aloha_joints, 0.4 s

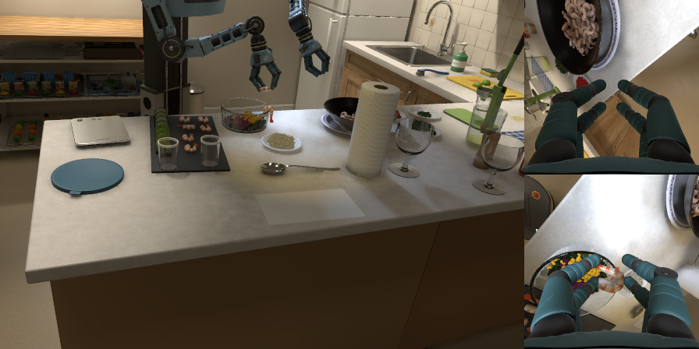R joints 24 2 -44 100 9 -99 29, 469 5 1055, 32 8 -94, 90 27 33, 27, tips 19 -22 131, 19 21 131, -19 25 132, -19 -26 132. L joints 70 70 -96 118 34 -59 77, 511 309 1072, 57 12 -81, -80 -13 -58, 15, tips 19 16 131, 19 -15 131, -19 -16 131, -19 15 131. Torso joints 913. Base. Camera 1470 -1326 1570, -52 71 -47, 77 63 9
[1.216, 1.225, -1.669, 2.054, 0.601, -1.038, 1.339, 0.13, 0.019, 0.016, 0.131, 0.019, -0.015, 0.131, -0.019, -0.016, 0.131, -0.019, 0.015, 0.131, 0.425, 0.039, -0.765, 1.741, 0.159, -1.722, 0.514, 0.24, 0.019, -0.022, 0.131, 0.019, 0.021, 0.131, -0.019, 0.025, 0.132, -0.019, -0.026, 0.132, 0.913, 0.000, 0.000, 0.000]

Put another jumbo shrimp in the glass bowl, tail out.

[1.216, 1.224, -1.669, 2.053, 0.601, -1.038, 1.339, 0.13, 0.019, 0.016, 0.131, 0.019, -0.016, 0.131, -0.019, -0.016, 0.131, -0.019, 0.016, 0.131, 0.437, 0.007, -0.823, 1.705, 0.111, -1.680, 0.522, 0.25, 0.019, -0.022, 0.131, 0.019, 0.022, 0.131, -0.019, 0.007, 0.126, -0.019, -0.007, 0.126, 0.913, 0.000, 0.000, 0.000]
